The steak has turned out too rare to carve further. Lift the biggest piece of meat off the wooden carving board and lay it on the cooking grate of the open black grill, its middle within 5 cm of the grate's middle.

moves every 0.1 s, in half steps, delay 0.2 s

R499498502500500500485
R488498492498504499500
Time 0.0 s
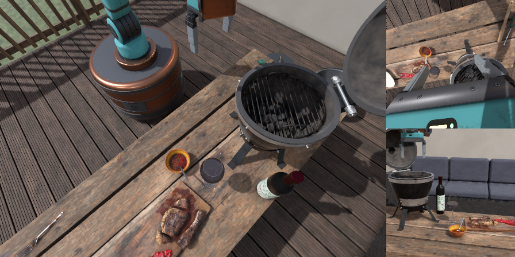C562 R505578359500600500575500566110

R469502477496512501500
R449508454493520504500
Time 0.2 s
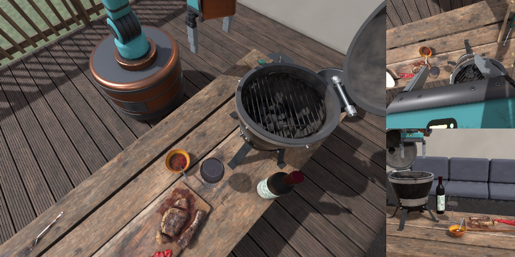C562 R505578359500600500575500566110

R438518434490528505500
R431530415487534509500
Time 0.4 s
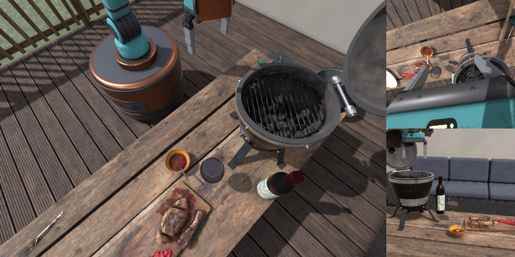C562 R502579357500600499577501563110

R431542401485540510500
R431550393482542511500
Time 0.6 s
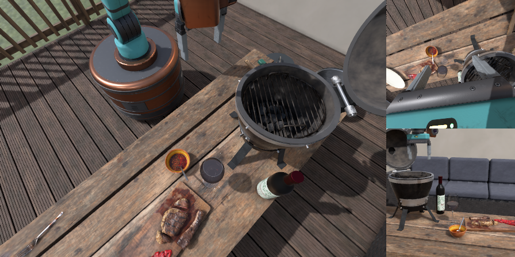C562 R497581351498600496582504557095

R437556388480544511500
R443560388478542510500
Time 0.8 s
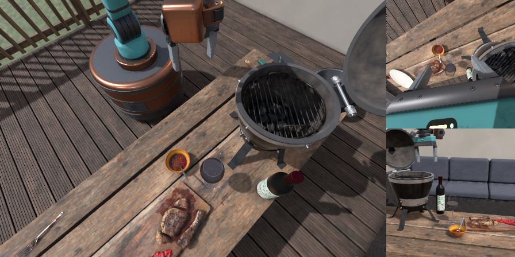C562 R491584342494600492588508546095

R447564389476542512500
R451566388474542511500
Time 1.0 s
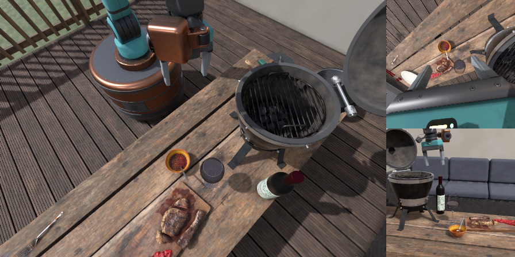C562 R486589333490599488593513534095

R455570389472542509500
R458574388471540506500
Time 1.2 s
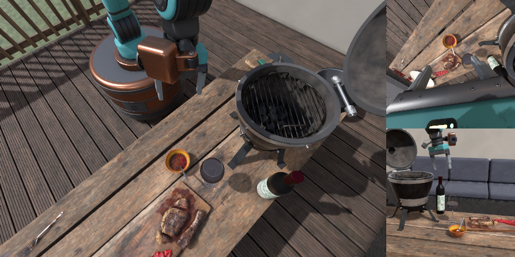C562 R481595323485598483596518521095

R458578386469540506500
R462580387469538506500
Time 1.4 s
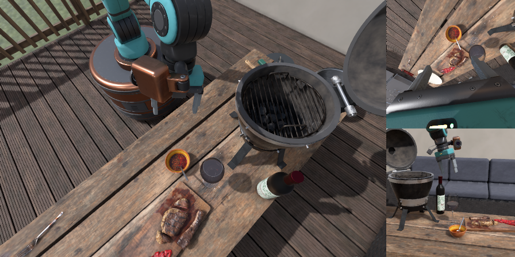C562 R478601314481596478597521508095

R464582387468536503500
R468586389469532499500
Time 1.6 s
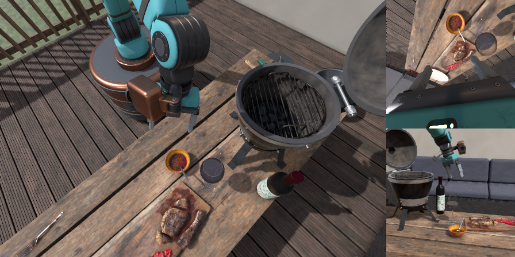C562 R474608304476593473597523495095

R471588392470530497500
R472592394470528495500
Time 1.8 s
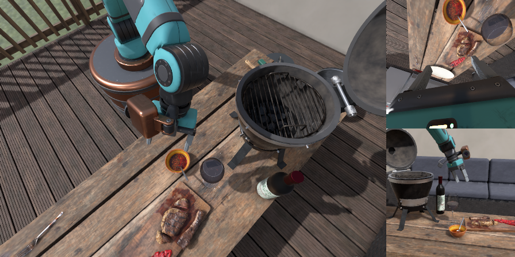C562 R471615295472590467596523482095

R476596397473526494500
R480598398473524494500
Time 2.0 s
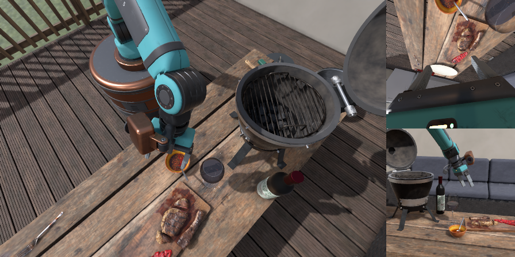C562 R468623285470588463594520472095

R481602401475522493500
R483606408478520491500
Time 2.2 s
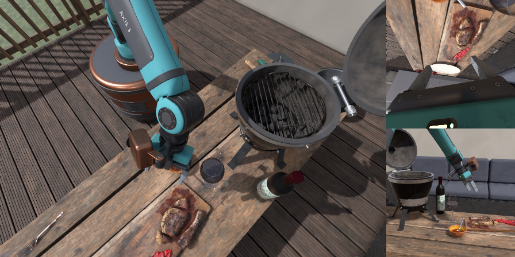C562 R466631276469585458592516463095

R486608413480516490500
R490608420484514491500
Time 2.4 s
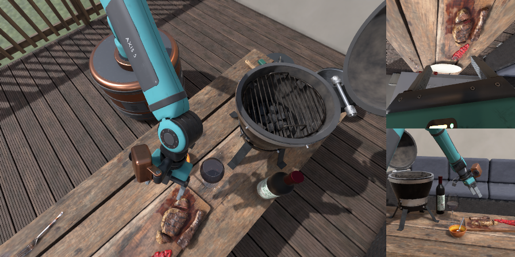C562 R464640268467583455589511456095

R492608429488512492500
R496602441492510493500
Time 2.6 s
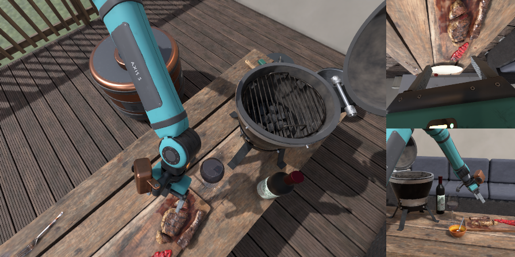C562 R463649260468581452587506452095

R496596451493506496500
R499584460
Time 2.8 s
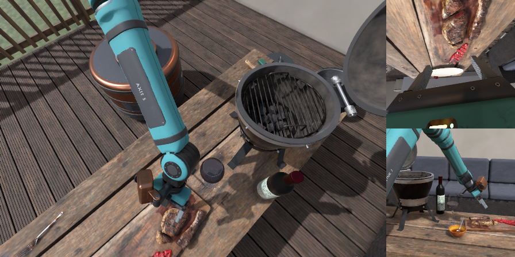C562 R462659254467581451585503448095

R498576470
R502564478498500499500
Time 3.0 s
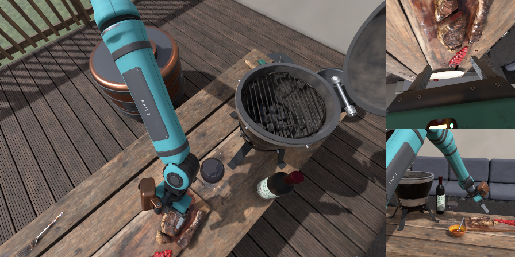C562 R462667250468580450585501447095

R503556484
R503538490
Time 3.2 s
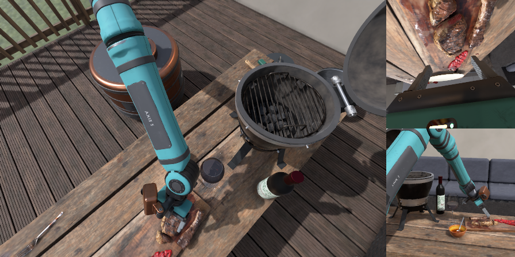C562 R462673247468580449585500447095

R501520496
hold
